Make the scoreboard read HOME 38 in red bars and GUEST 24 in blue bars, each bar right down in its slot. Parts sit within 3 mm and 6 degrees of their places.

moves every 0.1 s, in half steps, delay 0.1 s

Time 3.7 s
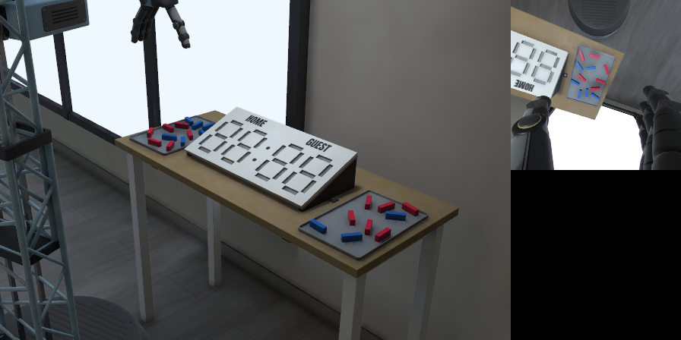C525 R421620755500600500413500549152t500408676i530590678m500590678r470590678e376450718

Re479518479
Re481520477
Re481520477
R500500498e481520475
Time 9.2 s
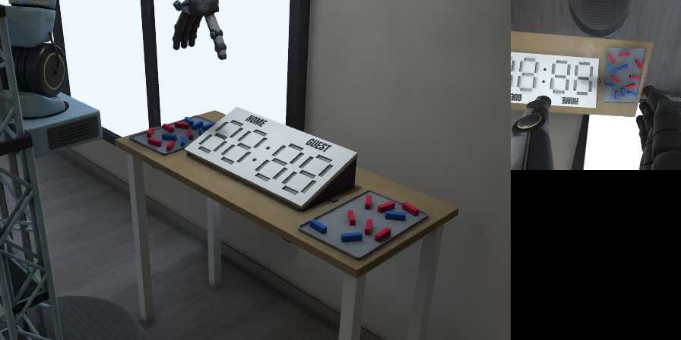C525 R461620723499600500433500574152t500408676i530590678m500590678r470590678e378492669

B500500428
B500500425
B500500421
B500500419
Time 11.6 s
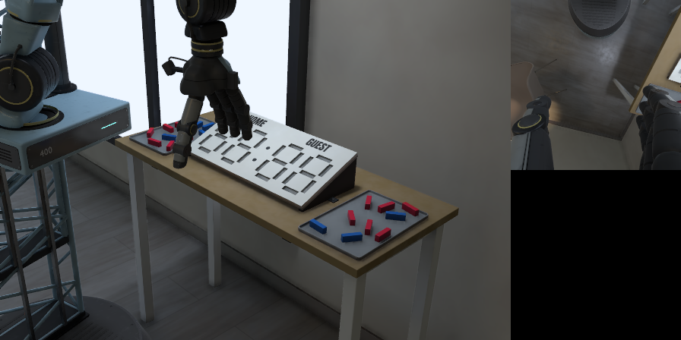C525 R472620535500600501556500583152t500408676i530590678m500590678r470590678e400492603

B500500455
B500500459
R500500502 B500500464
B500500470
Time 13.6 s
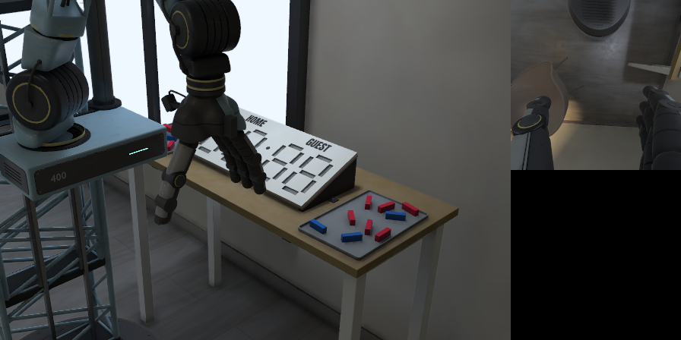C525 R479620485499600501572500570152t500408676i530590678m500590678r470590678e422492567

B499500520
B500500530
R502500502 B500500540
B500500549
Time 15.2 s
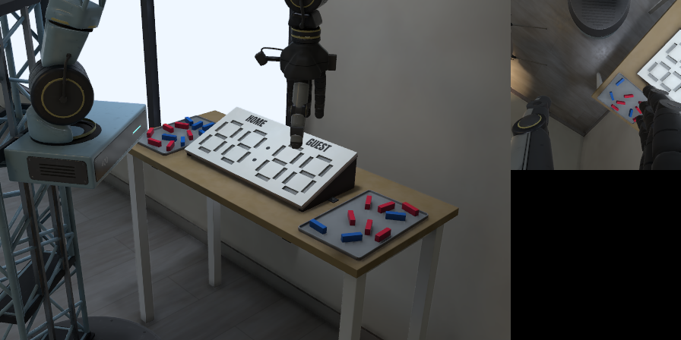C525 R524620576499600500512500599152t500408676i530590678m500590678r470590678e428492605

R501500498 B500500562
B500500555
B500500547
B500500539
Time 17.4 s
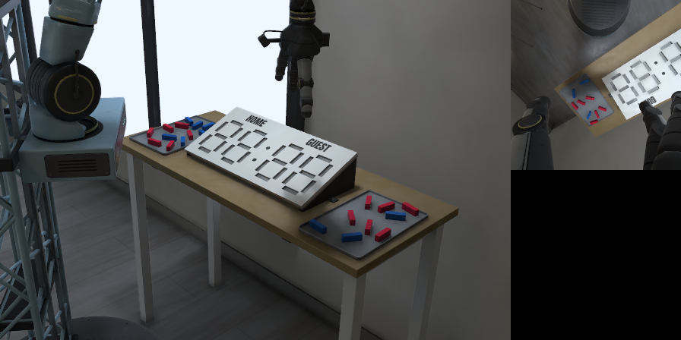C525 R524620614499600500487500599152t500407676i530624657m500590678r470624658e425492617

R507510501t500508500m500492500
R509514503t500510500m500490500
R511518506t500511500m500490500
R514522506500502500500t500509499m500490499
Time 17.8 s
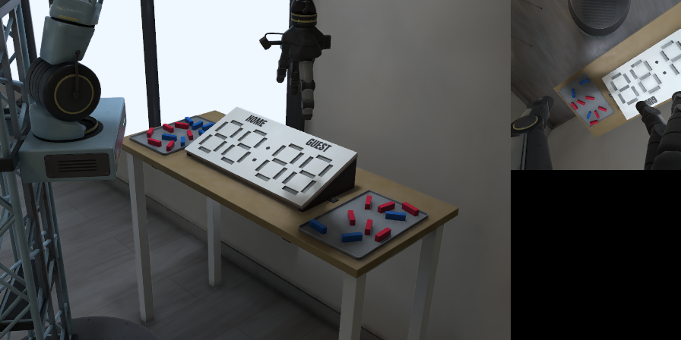C525 R525622614499600500487500599144t500415676i530625657m500582679r470624658e426493618

R520528505500504500500t500508499m500490499
R521532507500504500500t500506499m500490499
R521532507500504500500t500506500m500489500
R518532507501504499500t500507500m500489500
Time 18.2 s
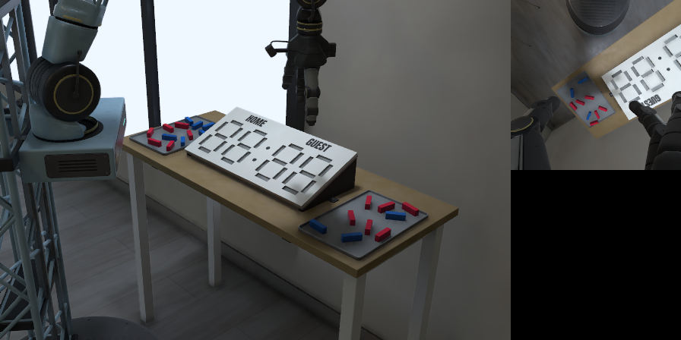C525 R529628615499600500490500599119t500426676i530625657m500568678r470624658e434496622

R520532508500504497500t500508500m500488500
R521532507t500509500m500488500
R521532507500504500500t500509500m500494500
R521534507500504500500t500509500m500494500
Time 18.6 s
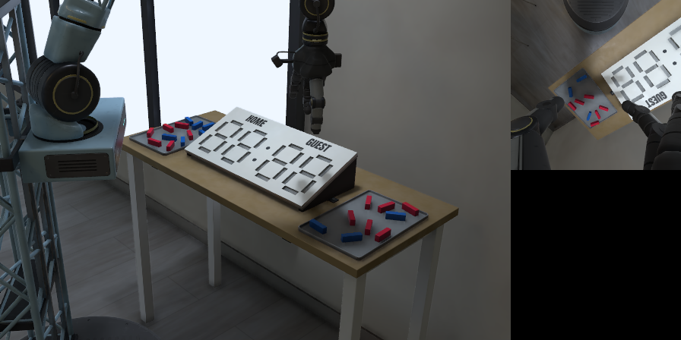C525 R533635617500600500492500600097t500434676i530625657m500554678r470624658e440500625

R521532507500504500500t500509500
R520532508501504499500t500509500
R520532508501504499500t500498500e527520518
R518534507t500504500i500497503m500488499r500499500
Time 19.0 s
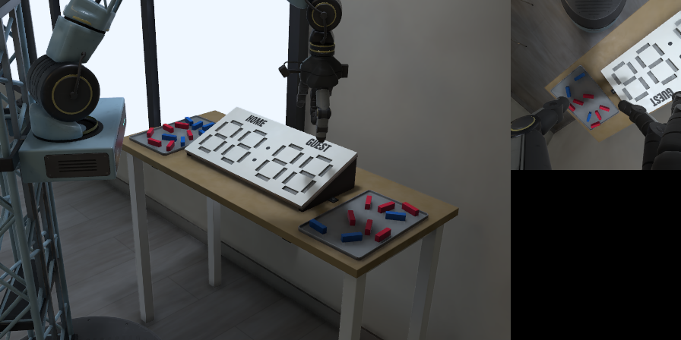C525 R537642619499600500495500600083t500443676i530625657m500550678r470624658e446504628

R518534507499504499500t500499500i500501500m500500501r500501499
R518534507t500504500
R518534507500504500500t500505500i500501499m500505501
R517534505
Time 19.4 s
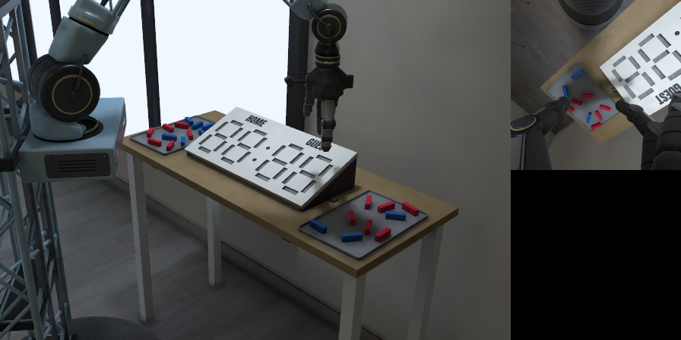C525 R541649620500600500498500600081t500444676i530625657m500548679r470622660e452508631

R516530504501502499500m500494499
R513526504t500510499i500498502m500483497r500499501
R507522504t500501500i500503497m500501500r500503497
R506518503i500503497r500503497
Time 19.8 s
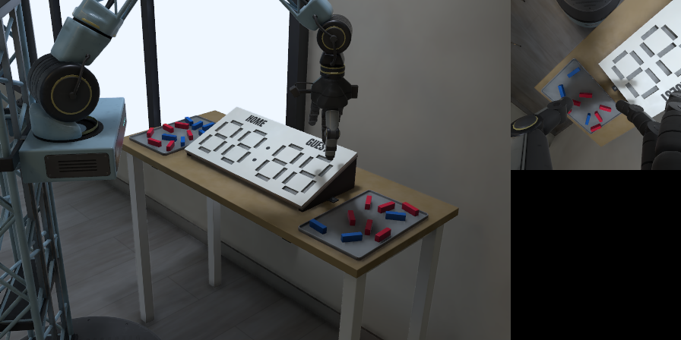C525 R544655621500600500499500600066t500451676i530622660m500540677r470622660e456512632

R503510500i500503497
R501504499i500503497m500505500r500503497
Rr500504496
hold
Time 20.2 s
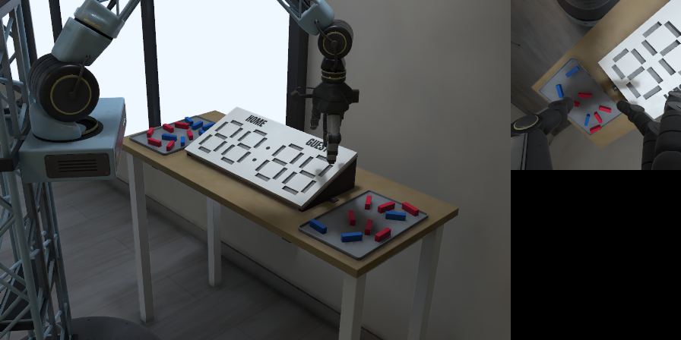C525 R545657621500600500499500600077t500449676i530622659m500549678r470622660e457513632

R500500500
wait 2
R497504492500502500500t500503500i500503497m500496500r500503497
R494508483500504500500t500507500m500493500
R491518477500512500500t500510500m500490500
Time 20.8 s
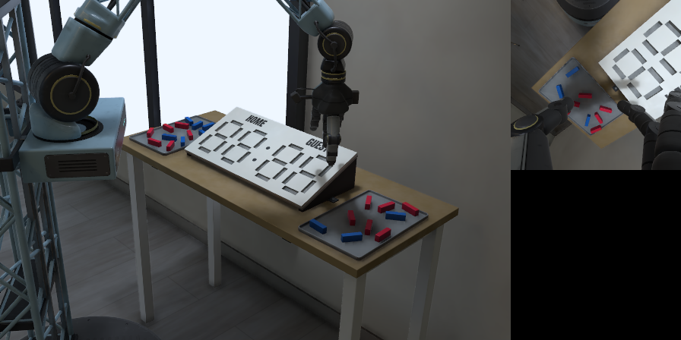C525 R545657620500600500500500600075t500449676i530622660m500548678r470622660e458513632

R493528476500522500500t500512500i500503497m500489500r500503497e511510508
R491536475500530500500t500512500m500488500e514516511
R490540473501536499500t500512500m500488500e517516508
R488542469501538499500t500503499m500496499
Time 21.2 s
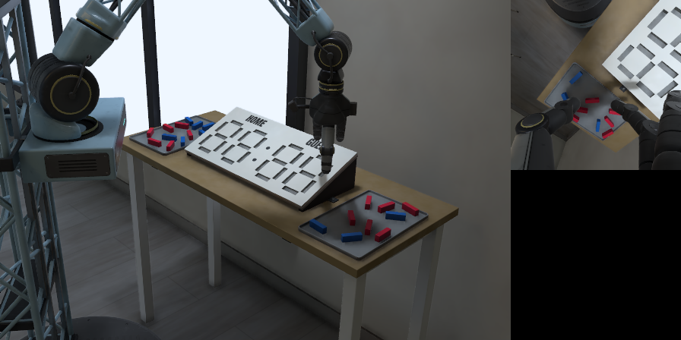C525 R543665615500600500520499598047t500463676i530621660m500533678r470621660e461515633

R491540469501538499500t500511497i500501499m500484496r500501499
R491544472501538499500t500503500i500504496m500498500r500504496
R490542473501540499500t500504500i500504496m500498501
R490542473501540499500t500502500i500504496m500497500r500504496
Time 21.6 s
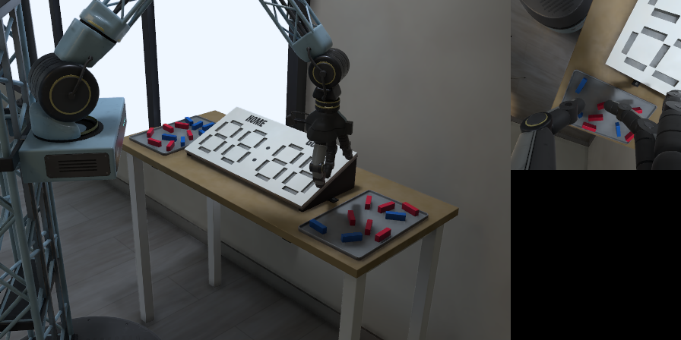C525 R541673609501600501546498589034t500469675i530620661m500527677r470620661e465519633

R490544473501538499500t500511497i500501499m500482495r500501499
R491546475503538500500t500501501i500505496m500501501r500505496e526526505
R491544477503538500500t500499501i500503497m500506502r500503497e527528507
R493542482500534500500i500505496r500505496e524526504
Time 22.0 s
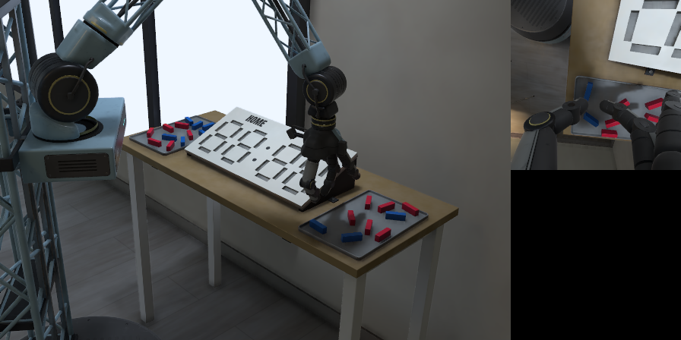C525 R539681604502600502566497575022t500474675i530620661m500519676r470620661e469523633

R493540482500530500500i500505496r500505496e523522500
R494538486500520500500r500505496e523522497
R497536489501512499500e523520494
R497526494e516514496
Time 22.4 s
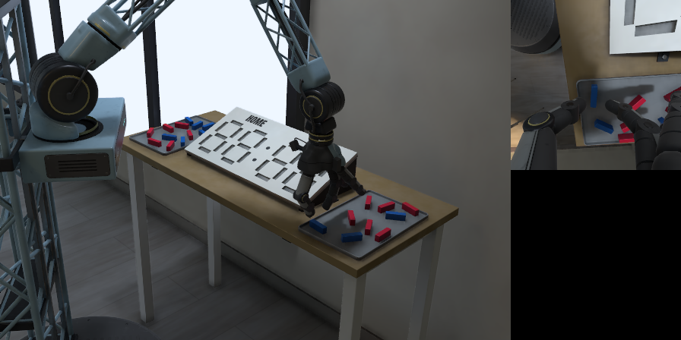C525 R538690601502600502579497561032t500471676i530624657m500527678r470624658e475529634

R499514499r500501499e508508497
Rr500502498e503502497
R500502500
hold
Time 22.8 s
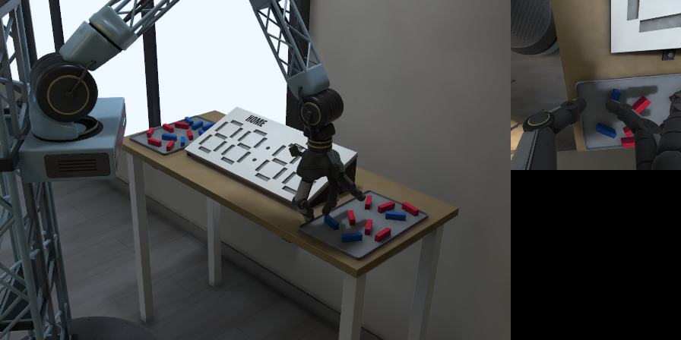C525 R538692600503600502580497560032t500471676i530625657m500527678r470623659e476530633

hold
R506492503
R514484506500504500500
R521482510500512500500
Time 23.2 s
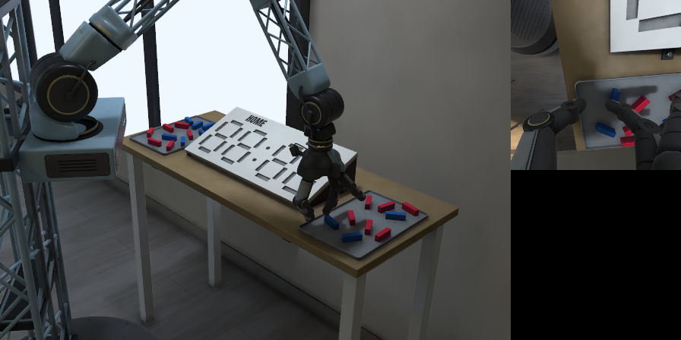C525 R539691601503600502580497560032t500471676i530625657m500527678r470623659e476530633

R528486514500522500500
R537488517499530501500
R541488518499536501500
R544488521500538500500
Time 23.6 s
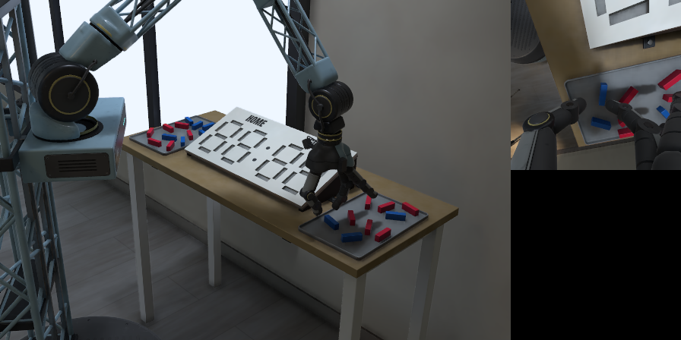C525 R546688604502600501590498543032t500471676i530625657m500527678r470623659e476533640

R544492521501538499500
R544496521501538499500e509534537
R544500521500538500500e510538538
R541504521500534500500e512538531
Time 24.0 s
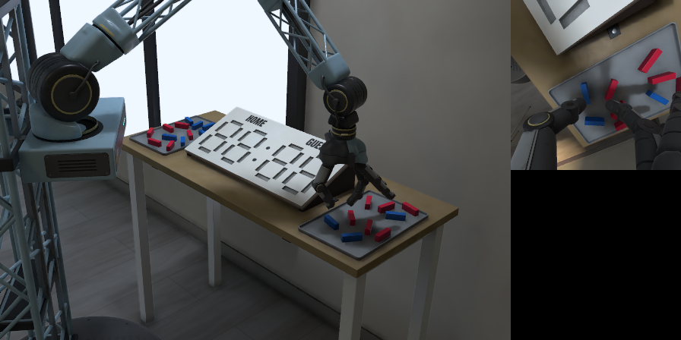C525 R555687608503600501599497516032t500471676i530625657m500527678r470623659e478540648

R536510515500530500500
R527518510501520499500
R520524508501512499500
R510520504
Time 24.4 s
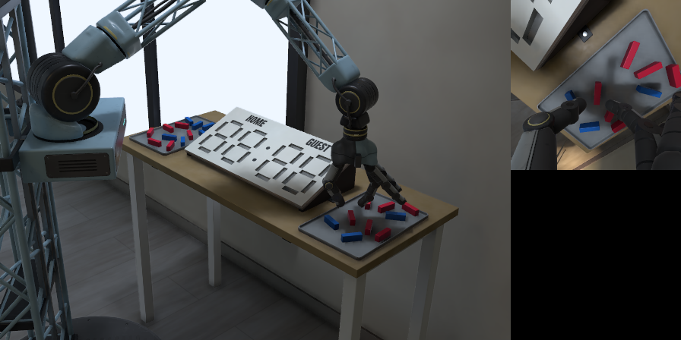C525 R561690611503600500600497501032t500471676i530625657m500527678r470623659e481546650

R504512501
hold
R500500500
hold
hold
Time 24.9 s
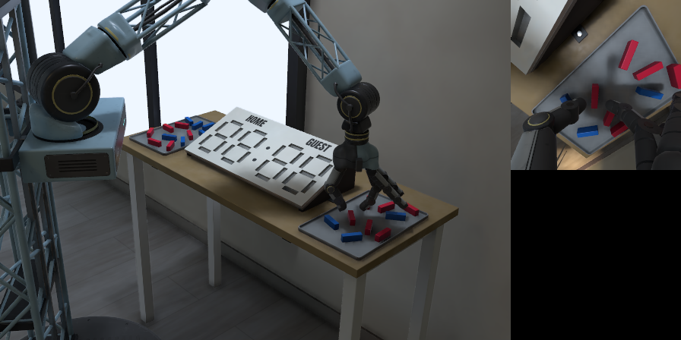C525 R562692611503600500600497500032t500471676i530625657m500527678r470623659e482547650

hold
R497518497500502500500t500501500m500498500r500502498
R496536496499504499500t500504500m500495500
R497540497
R499530499t500504500m500495500
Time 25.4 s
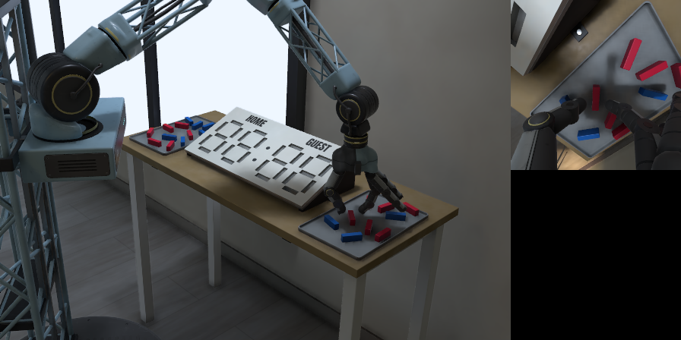C525 R561696611503600500600497498028t500473676i530625657m500524678r470622659e483550650

R499516499500500500500t500504500m500495500
Rt500504500m500495500
Rt500504500m500495500
Rt500504500m500495500
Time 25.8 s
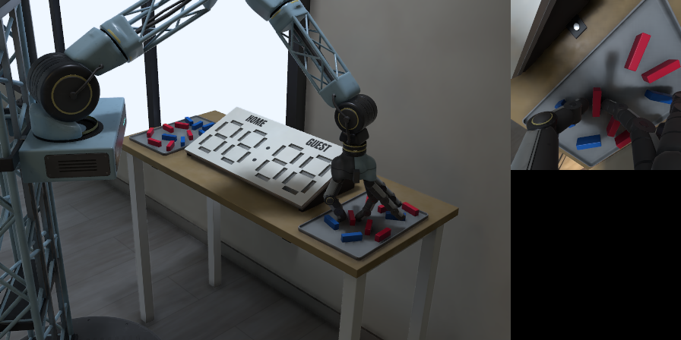C525 R561699611503600500600497498018t500477676i530625657m500519678r470622660e484551650

Rt500504500m500495500
R500498500t500504500m500495500
R499488501t500501500m500499500e494498509
R496476504t500502499i500497502m500495498r500502498
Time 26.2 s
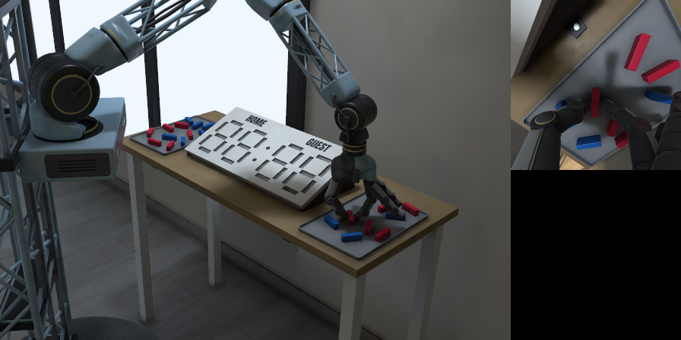C525 R561699611503600500600497498011t500480676i530625657m500515679r470622660e484551651

R486460514500502500500i500495505r500499501
R471448527501504499500t500503499i500493506m500494498r500497502
R448446547503510497500i500492506r500497502
R433450563504518496500i500494505r500497502e428438533
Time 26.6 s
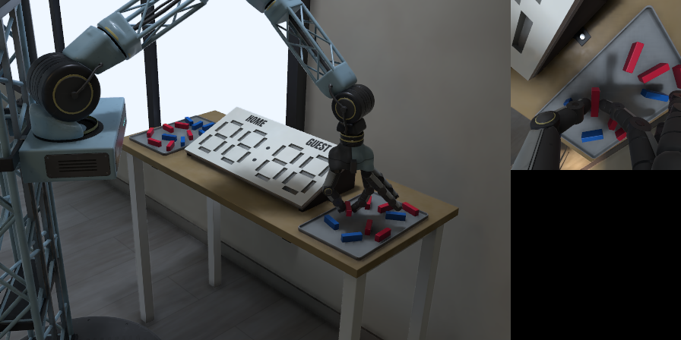C525 R558692613504600500600496497011t500480676i530621660m500514678r470620661e479545653

R421462574507524496500i500495504r500494504e423440536
R417470579508528494500i500495503r500493505e421444532
R417478579510528496500i500498501e422446528
R417482579510528496500i500499501e425452522
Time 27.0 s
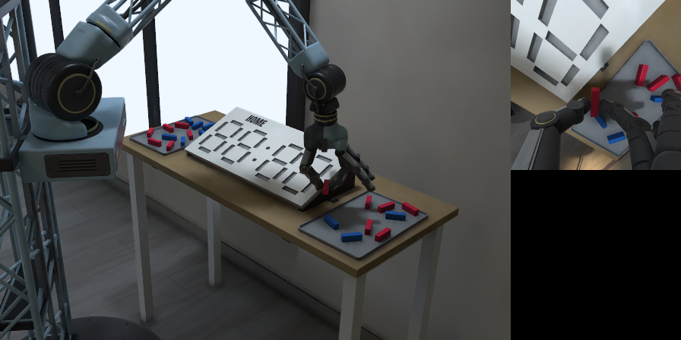C525 R541683629509599504597492479010t500480676i530612667m500514678r470613666e460530660

R416488580510528496500i500499501e427454518
R416492580510528496500e428458513
R416494580511528497500i500499500e431462511
R416496580513526496500e435464506
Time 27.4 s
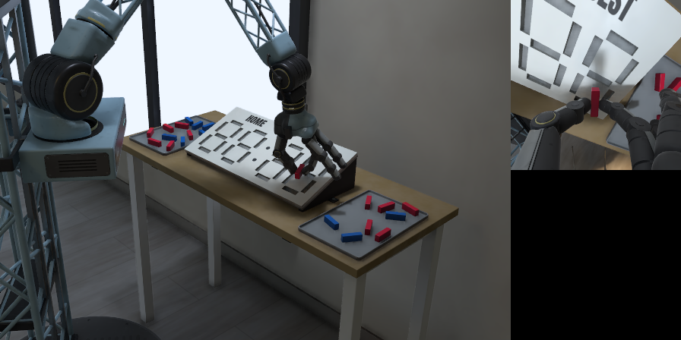C525 R524681646514599509591490459010t500480676i530611668m500514678r470611667e445521663

R417498581513526496500i500499500
R416500583514526497500
R417504581513528498500e446474501
R417506581513526498500e448480505
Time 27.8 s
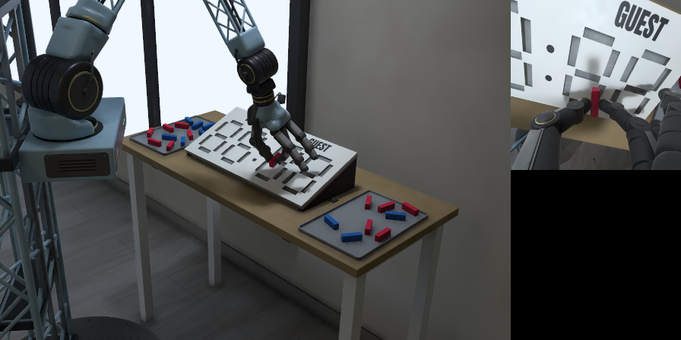C525 R507680662520597514581492441010t500480676i530610668m500514678r470611667e433514663

R417510584513524498500e448488513
R423512581513522498500e449496523
R437516567508516500500e455504532
R455516554504508499500e466510531
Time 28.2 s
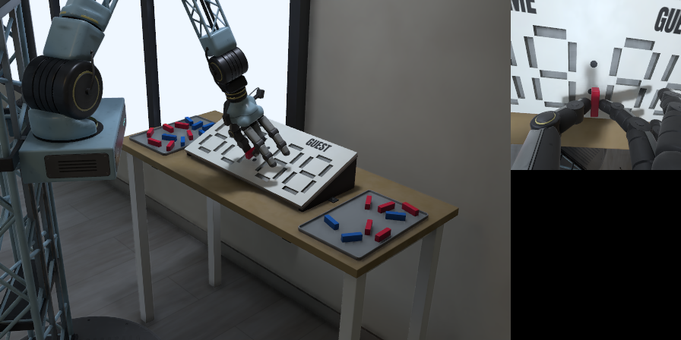C525 R491682679524595518569496428010t500480676i530610668m500514678r470611668e422513668

R476518533
R490514518
R499508507
hold
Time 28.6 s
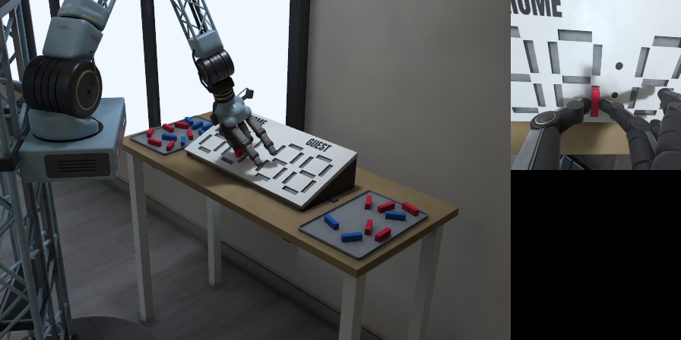C525 R487686685525595518568496426010t500480676i530610668m500514678r470611668e420515672

R500500500
hold
hold
hold
R501504496
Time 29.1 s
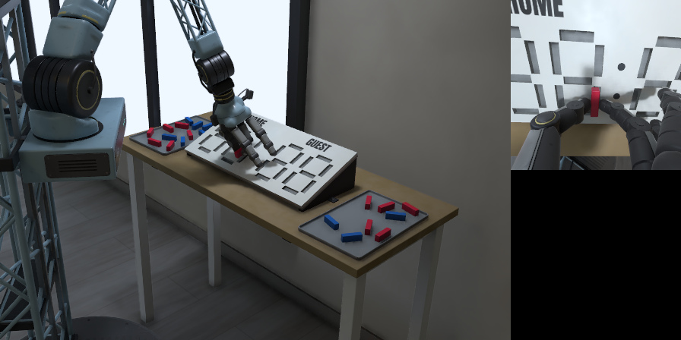C525 R487686685525595518568497427010t500480676i530610668m500514678r470611668e420516672

R501508493
R500510494
R500508497
R503508500
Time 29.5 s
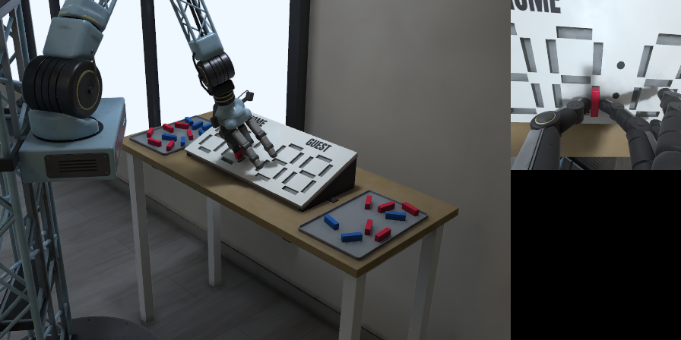C525 R487688685525595518568497427010t500480676i530610668m500514678r470611668e420517674

R503506503
R503504503
R501504501501500499500
R500506500507500493500
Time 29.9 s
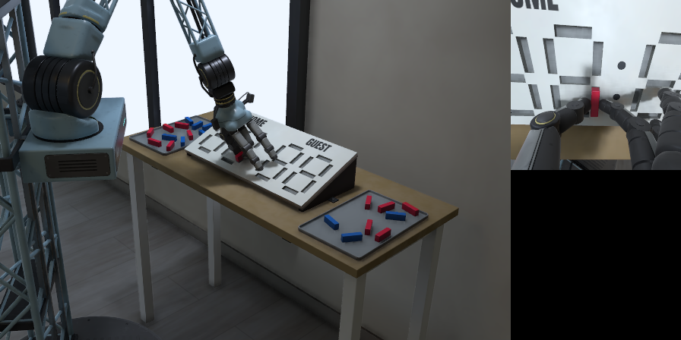C525 R487689685525595518568497427010t500480676i530610668m500514678r470611668e420518675

R499508499511500489500
R500508500
R501506501503500494500
R503506500
